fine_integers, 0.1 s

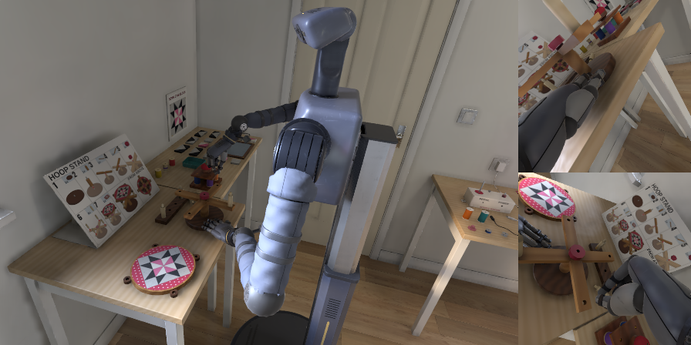R 437 -236 1024, 0 0 -100, 70 71 0, 0, tips 15 42 124, 16 54 125, 6 43 74, -10 40 66, -21 39 60. L 332 -37 825, 25 -20 -95, -73 61 -32, 30, tips 56 -104 74, 27 -143 97, 4 -153 102, -18 -145 97, -40 -124 84. Base. Camera 23 831 1650, 19 -86 -48, -96 -26 8
43745,-23556,102430,11956,29025,-18,0,1503,4204,12448,1640,5373,12546,621,4332,7389,-999,4024,6597,-2121,3921,5956,33221,-3678,82460,-12533,26905,-4361,2969,5576,-10363,7397,2680,-14339,9671,418,-15324,10203,-1772,-14485,9742,-3992,-12376,8447,0,0,0

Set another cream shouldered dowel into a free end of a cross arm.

44947,-23198,102364,12093,28779,-157,364,1503,3087,12454,1533,6331,12552,620,4326,7332,-1046,4025,6535,-2063,3923,5919,33109,-3381,81641,-12721,27131,-3778,1489,5611,-10354,7408,2692,-14347,9694,353,-13980,11476,-1759,-14416,9784,-4007,-12482,8363,7,-1,-1
